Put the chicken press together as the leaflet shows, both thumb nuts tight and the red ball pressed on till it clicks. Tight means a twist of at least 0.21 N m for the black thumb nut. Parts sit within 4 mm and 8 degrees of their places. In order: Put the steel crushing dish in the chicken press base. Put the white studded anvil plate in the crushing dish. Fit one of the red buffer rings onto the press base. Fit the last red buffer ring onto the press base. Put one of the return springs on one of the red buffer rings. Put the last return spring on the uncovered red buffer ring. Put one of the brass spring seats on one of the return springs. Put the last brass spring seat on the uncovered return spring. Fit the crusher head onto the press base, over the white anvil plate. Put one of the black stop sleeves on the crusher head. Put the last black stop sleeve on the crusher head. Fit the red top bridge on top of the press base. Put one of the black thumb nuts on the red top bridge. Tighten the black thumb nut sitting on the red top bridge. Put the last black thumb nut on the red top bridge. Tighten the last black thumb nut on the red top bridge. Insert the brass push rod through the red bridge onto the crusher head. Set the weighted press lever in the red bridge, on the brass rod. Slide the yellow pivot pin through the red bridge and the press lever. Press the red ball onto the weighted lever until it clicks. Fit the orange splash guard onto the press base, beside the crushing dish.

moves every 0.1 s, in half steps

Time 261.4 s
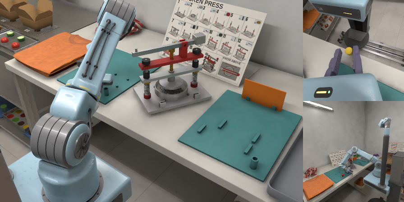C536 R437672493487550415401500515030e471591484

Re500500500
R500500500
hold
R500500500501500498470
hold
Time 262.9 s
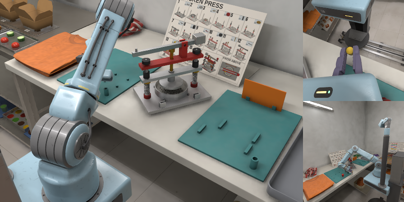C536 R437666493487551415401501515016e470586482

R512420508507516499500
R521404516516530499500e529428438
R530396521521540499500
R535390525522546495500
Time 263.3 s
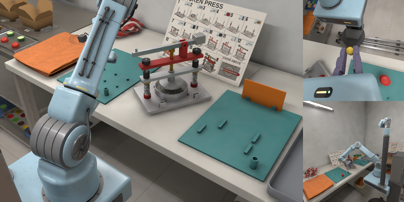C536 R441646496472559425406499534016e474571469

R538398528524550491500
R541414530525552489500
R548448534526558486500
R557472540529566480500
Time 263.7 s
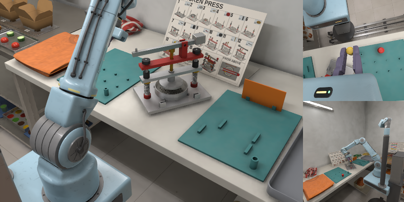C536 R451627503453575454427496569016e475556452

R566488544530572474500
R573494547528576469500
R577494547526580463500
R581496544521578459500
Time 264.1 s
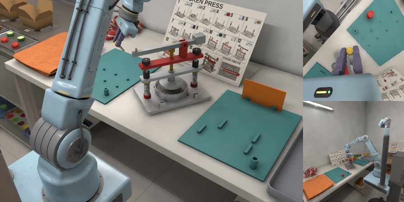C536 R466625513458591498474490596016e470548441

R580496542515576458500
R581494540509574458500
R582494538502574457500
R579494534498570457500
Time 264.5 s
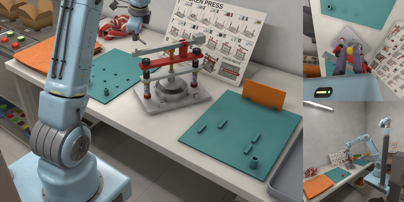C536 R484624522493598519527483595016e462545440

R581494531492572456500
R583490530485574456500
R579492530478572461500
R578492527473570463500
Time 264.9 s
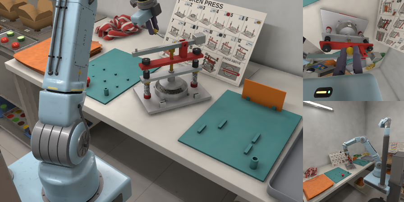C536 R502621528529596503568478570016e456552454

R567492522472562469500
R553492518475552477500
R543494516477544483500
R532498513482532487500
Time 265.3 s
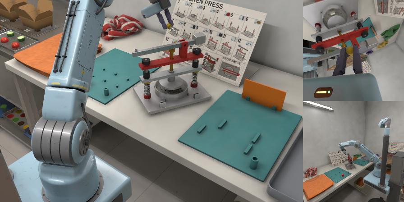C536 R515619532539587471587475542016e458570474

R518500508486522491500
R507502503
R502502501496504498500
hold
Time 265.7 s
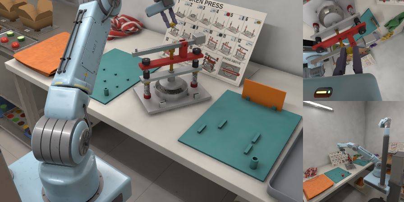C536 R517619533539584462590474535016e461578480

hold
hold
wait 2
R504514500
R510528498502498501500
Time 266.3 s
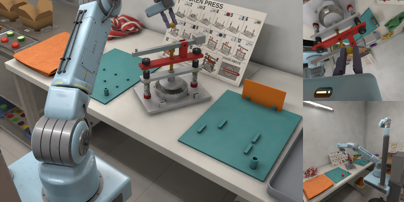C536 R518620533539584462590474535016e461579480

R514544498
R516550494504500502500
R513540491
R511516485e510488487
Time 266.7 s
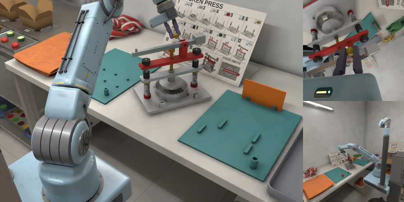C536 R521630532539585463590474534016e462579479

R508504484e509484486
R508502484
R502500490
hold
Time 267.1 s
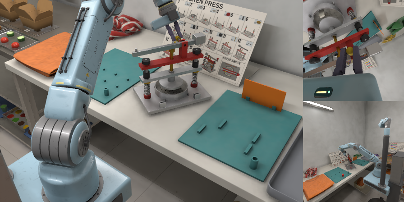C536 R522630529539585463590474534016e463576477

R500500500
hold
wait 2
R503500493499500502500
R506500487
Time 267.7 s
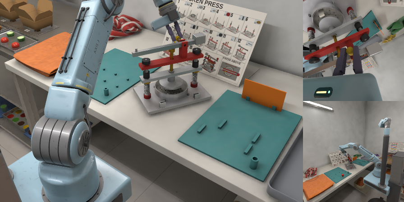C536 R522631528538585463590474535016e463575477

hold
hold
R500500500
hold
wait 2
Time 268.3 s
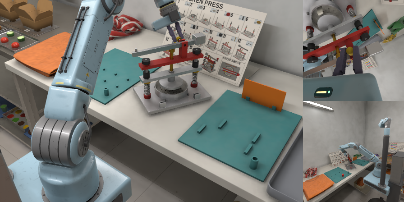C536 R523631527538585463590475534016e463575476

R504500486
R510500474
R510500474
R505500485
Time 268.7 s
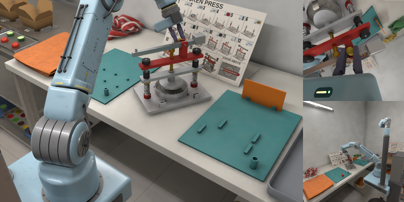C536 R525631523538585463590475534016e463571474

R503500493
R502500496
hold
hold
R501500498500500500514
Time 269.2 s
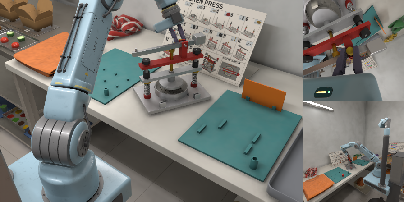C536 R525631522538585464590474534016e463571473

R502500496500500500512
hold
hold
hold
hold
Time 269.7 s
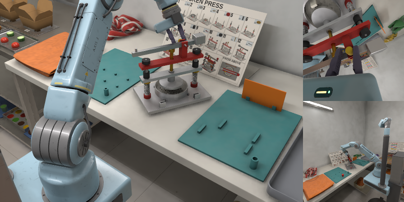C536 R525631522538585464590474534028e463570473

R502498505
R503494512
R498488528
R489482539
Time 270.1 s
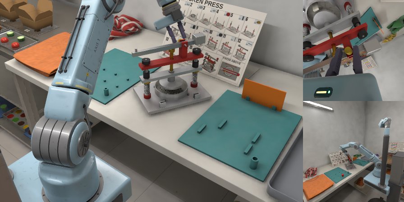C536 R525628526538585464590475534028e464573475

R480478533500498500500
R478478519501492503520
R462488506505482504500
R440506505507470508500
